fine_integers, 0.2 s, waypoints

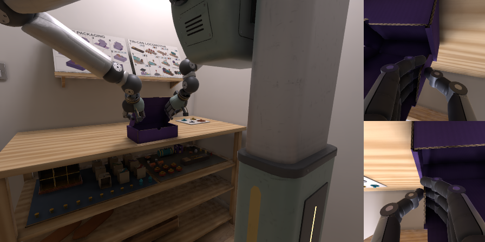R 544 -109 921, 74 0 -68, -2 100 -3, 0, tips 0 -8 144, 23 2 145, 0 8 147, -23 7 146. L 544 99 921, 70 -28 -65, 24 96 -16, 0, tips 0 8 145, 23 -7 146, 0 -9 147, -23 -10 147. Base. Camera -278 398 1059, 80 -57 -18, -58 -82 1
54352,-10944,92143,-409,23151,-205,0,0,-844,14417,2303,242,14474,0,795,14678,-2303,687,14605,54444,9875,92144,1964,22903,-3072,0,0,774,14482,2303,-657,14579,0,-931,14689,-2303,-953,14719,0,0,0

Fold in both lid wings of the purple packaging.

54353,-10944,92132,-402,23162,-206,6,0,-94,14046,2303,287,14524,0,171,14454,-2303,459,14468,54342,9828,91963,2012,22923,-3076,0,0,849,14479,2303,-704,14641,0,-990,14675,-2303,-1012,14720,2,-3,-3
